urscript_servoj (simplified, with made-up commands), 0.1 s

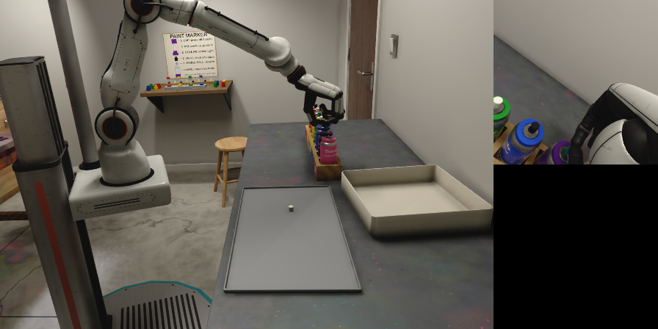R joints 7 15 104 -29 25 24, 717 -97 150, 8 -3 -100, 94 -34 9, 0, tips 24 56 155, 26 75 157, 9 62 105, -14 57 94, -31 55 84. Torso joints 481. Base. Camera 142 -1244 517, 23 90 -36, 96 -27 -6
servoj([0.1298, 0.2604, 1.8144, -0.5036, 0.4288, 0.4241])
rq_move(255)
set_thumb([0.024, 0.056, 0.155])
set_index([0.026, 0.075, 0.157])
set_middle([0.009, 0.062, 0.105])
set_ring([-0.014, 0.057, 0.094])
set_little([-0.031, 0.055, 0.084])
set_torso([0.481])
set_base([0.000, 0.000, 0.0000])

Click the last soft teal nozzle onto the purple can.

servoj([0.1303, 0.2692, 1.8257, -0.5167, 0.4088, 0.4488])
set_thumb([0.025, 0.062, 0.151])
set_index([0.027, 0.068, 0.153])
set_middle([0.009, 0.062, 0.104])
set_ring([-0.014, 0.057, 0.092])
set_little([-0.030, 0.056, 0.083])
